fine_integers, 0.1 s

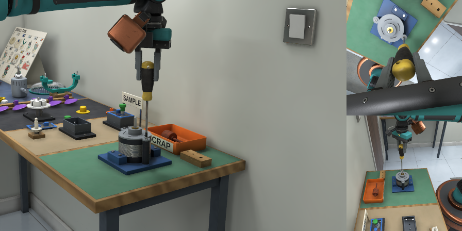R 644 -156 252, 0 0 -100, 44 -90 0, 33. Camera -278 -803 442, 83 51 -25, 53 -85 4
64436,-15577,25228,30587,7014,62,3304

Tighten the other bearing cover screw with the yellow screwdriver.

64431,-15570,25097,30591,6940,52,2319
